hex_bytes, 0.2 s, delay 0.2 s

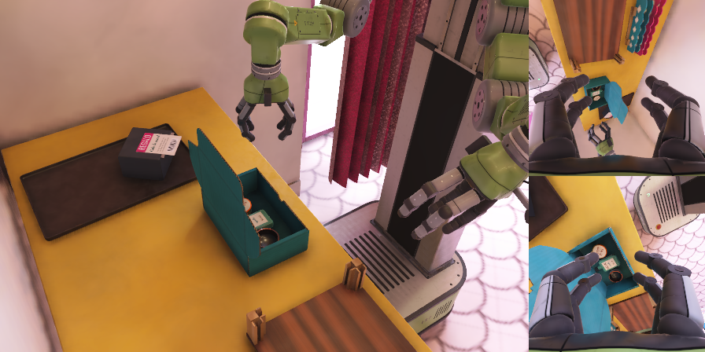R 2 704 878, 0 100 0, 100 0 7, 50, tips 18 -33 146, 18 33 146, -18 33 146, -18 -33 146. L 242 563 494, -59 81 -2, -68 -52 -52, 80, tips 18 48 147, 18 -47 147, -18 -47 147, -18 47 147. Base. Camera 922, 0 69 72, 100 0 0

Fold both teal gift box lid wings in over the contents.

8127F08068008008009A88008008008008008008008008008008008007E78068058008008005E38008008008008008008008008008008008008027F7805
